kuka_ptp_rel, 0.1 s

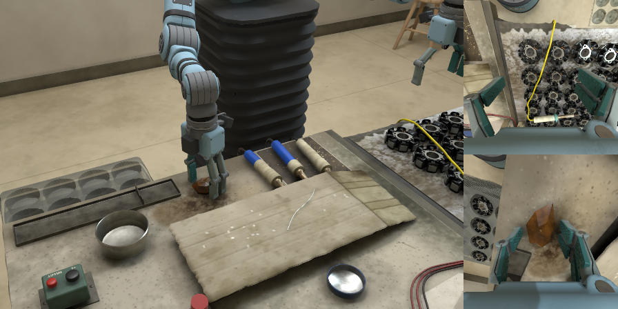R joints 38 18 58 15 -97 59, 468 -353 19, 0 0 -100, 93 36 0, 68. L joints 66 0 44 0 -111 0, 553 212 186, 0 0 -100, 0 100 0, 120. Torso joints 343. Camera 1188 -651 627, -73 37 -57, 45 89 0

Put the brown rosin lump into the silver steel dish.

R: PTP_REL {A1 0.06, A2 -0.01, A3 -0.13, A4 -0.02, A5 0.03, A6 -0.03}
R: GRIP(37.6)
